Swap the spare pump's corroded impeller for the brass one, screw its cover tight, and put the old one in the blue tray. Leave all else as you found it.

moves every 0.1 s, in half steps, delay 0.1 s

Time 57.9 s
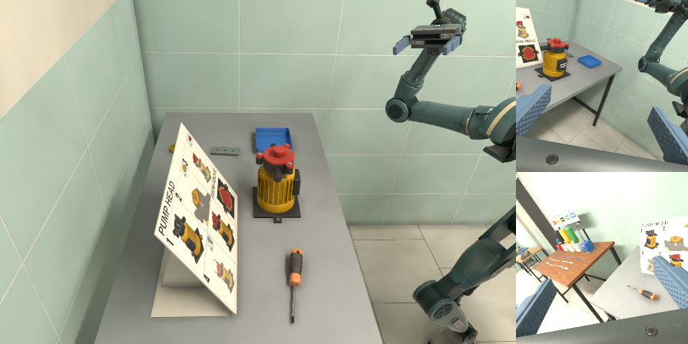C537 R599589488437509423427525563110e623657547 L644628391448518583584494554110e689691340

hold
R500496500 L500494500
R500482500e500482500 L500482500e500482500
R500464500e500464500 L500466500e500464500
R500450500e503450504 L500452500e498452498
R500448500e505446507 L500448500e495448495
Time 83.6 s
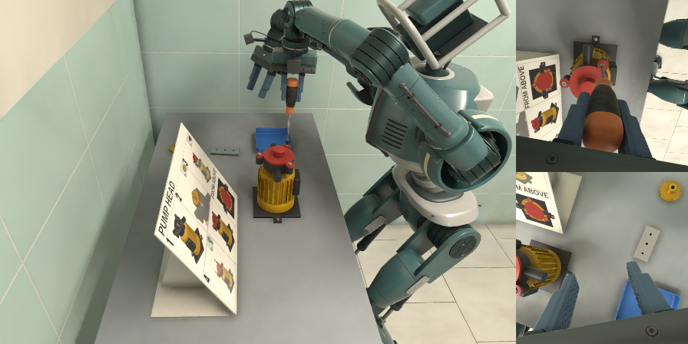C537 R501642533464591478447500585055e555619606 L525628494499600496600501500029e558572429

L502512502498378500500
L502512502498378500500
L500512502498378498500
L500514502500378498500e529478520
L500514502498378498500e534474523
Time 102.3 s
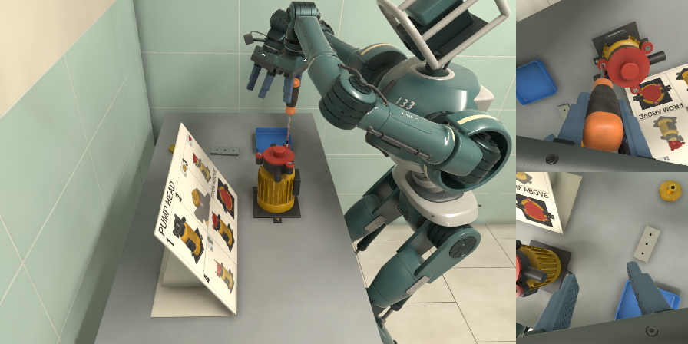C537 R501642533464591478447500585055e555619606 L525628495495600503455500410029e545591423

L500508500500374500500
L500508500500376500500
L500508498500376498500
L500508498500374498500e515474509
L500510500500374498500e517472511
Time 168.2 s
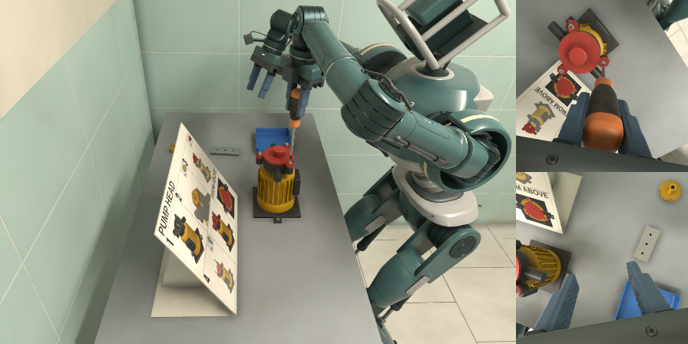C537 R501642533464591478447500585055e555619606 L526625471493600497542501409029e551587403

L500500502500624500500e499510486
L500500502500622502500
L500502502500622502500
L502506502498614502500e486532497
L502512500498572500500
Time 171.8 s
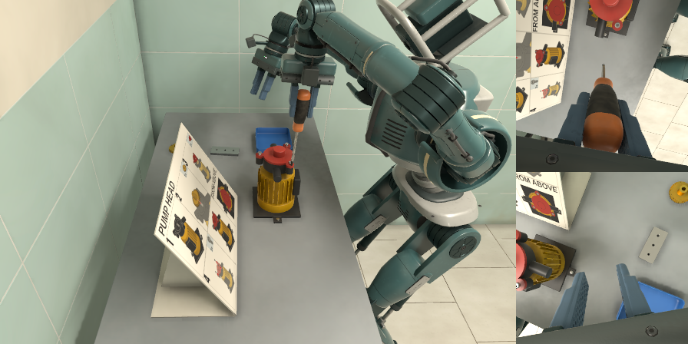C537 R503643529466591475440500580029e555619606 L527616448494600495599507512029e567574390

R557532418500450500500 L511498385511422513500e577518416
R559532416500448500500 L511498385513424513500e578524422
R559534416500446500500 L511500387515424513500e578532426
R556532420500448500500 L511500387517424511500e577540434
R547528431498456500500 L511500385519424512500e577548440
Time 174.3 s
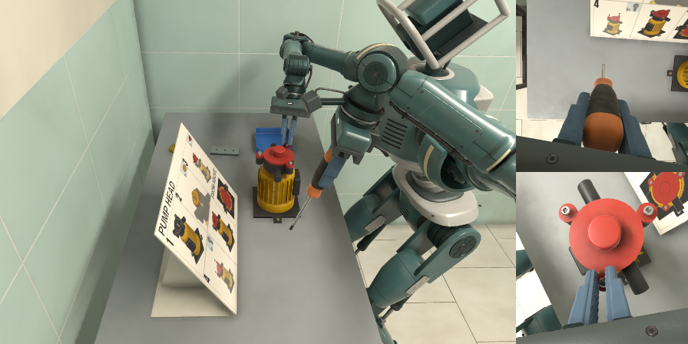C537 R524662494490591459403500524009e535624590 L533616392474596503513500599029e606593355

R498492500
R500484500
R500478502
R489470513500502500500
R472468526500506500500
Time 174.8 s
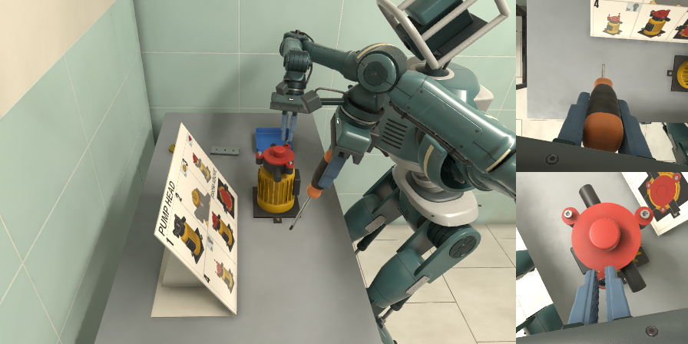C537 R524659494490591460403500524009e535623590 L533616392474596503513500599029e606593355

R446474550500512500500
R426486570500516500500
R417504584500518500500e551504544
R421522586500520500500e551504540
R435548583500520500500
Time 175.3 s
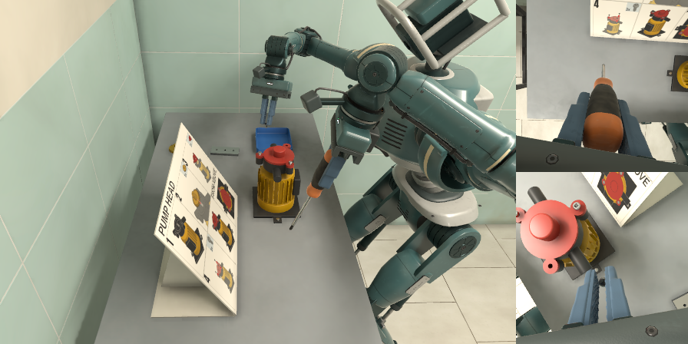C537 R505656513484591461408501539009e546623600 L533617392474596503513500599029e606593355

R450570580500520500500
R458584579500520500500
R460586579500520502500
R462590577500520502500
R462590577500520500500
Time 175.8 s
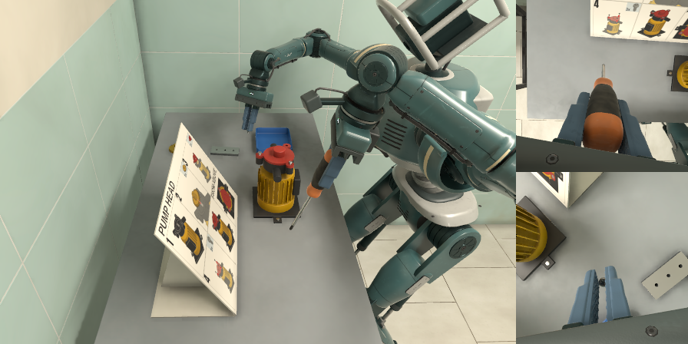C537 R494675532478591464415500553009e557626607 L533616392474596503513500599029e606593355

R462588577502520500500
R464584573502520500500
R471568560500516502500
R480550545500512502500
R488526525
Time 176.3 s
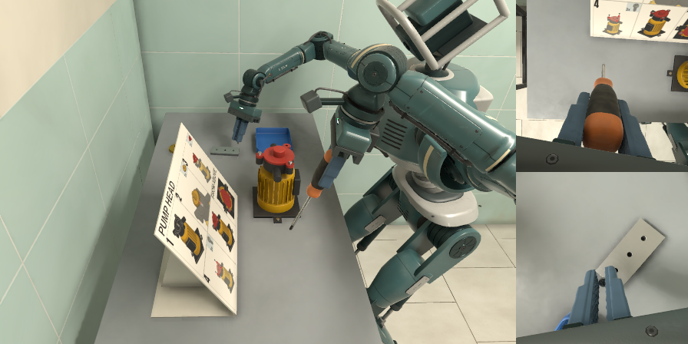C537 R485698552472591469425500567009e562629609 L533616392474596503513500599029e606593355

R495510510
hold
hold
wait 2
R496502496
R491506491
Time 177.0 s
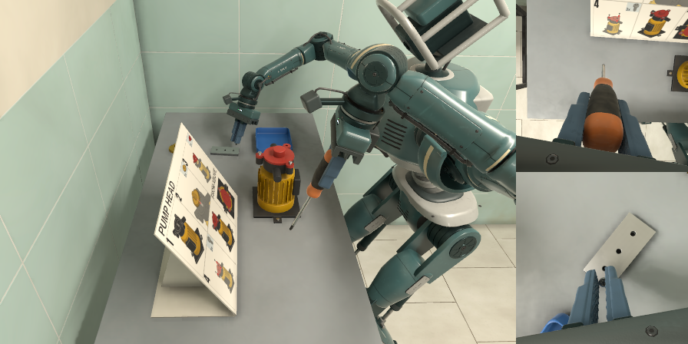C537 R484699553472591469426500567009e561630609 L533616392474596503513500599029e606593355

R487514489
R489518489
R492520493
R496520498
R500518500
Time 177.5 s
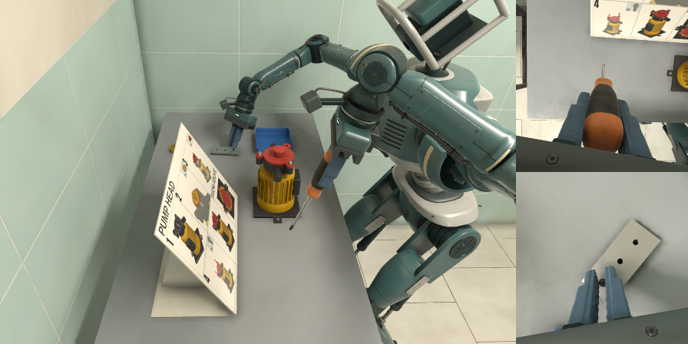C537 R482704551472591469426500567009e558632607 L533616392474596503513500599029e606593355

R500514500
R500508500
hold
hold
R500500500500500500515
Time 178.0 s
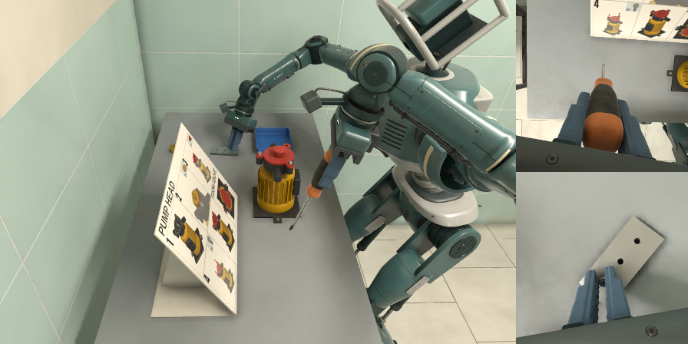C537 R482705551472591469426500567009e558632607 L533616392474596503513500599029e606593355

hold
hold
hold
hold
R500490500
R502478498
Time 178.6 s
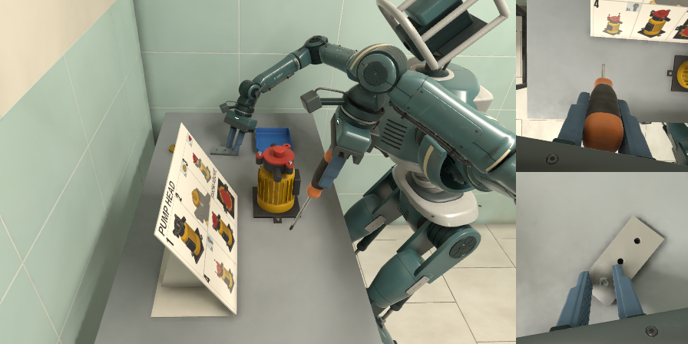C537 R482705551472591469426500567024e558632607 L533616392474596503513500599029e606593355

R507454487500496500500
R516434469500492498500
R528416446500486500500e500480502
R538406429500482500500e492482497
R542402421500480500500e483484493
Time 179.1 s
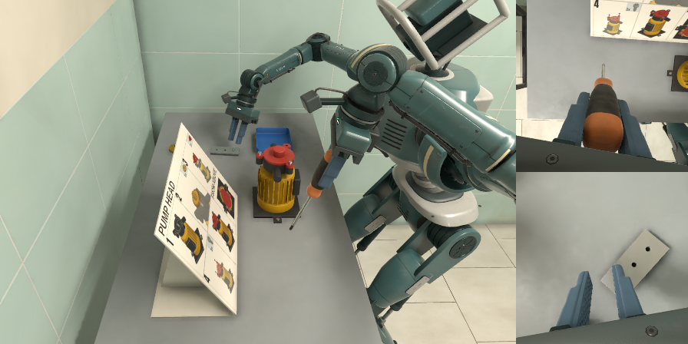C537 R486689542474591467421500561024e558628607 L533616392474596503513500599029e606593355

R545402417500478498500e471486486
R545402417500478498500
R545404417500478500500
R541412415500478500500
R537424407500478500500
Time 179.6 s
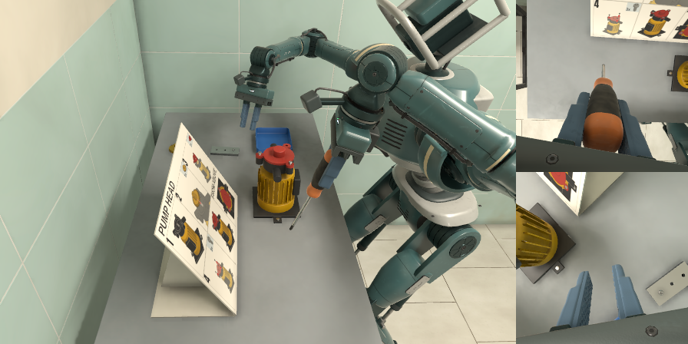C537 R498663520481591463411499545024e548624601 L533616392474597503513500599029e606593355

R530452394498478498500
R523478385498480498500e423486428
R517498391500482500500e430490424
R512508403500484500500e442492427
R507512434498490500500e464502451
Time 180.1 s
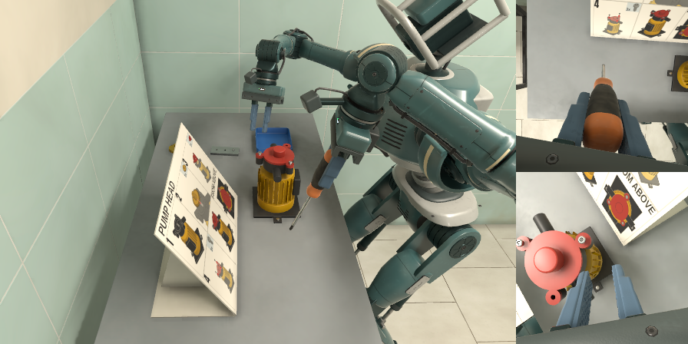C537 R504654495488591460404500530024e532621587 L533616392474597503513500599029e606593355

R503508466498496500500
R503506488
hold
R500500500
hold
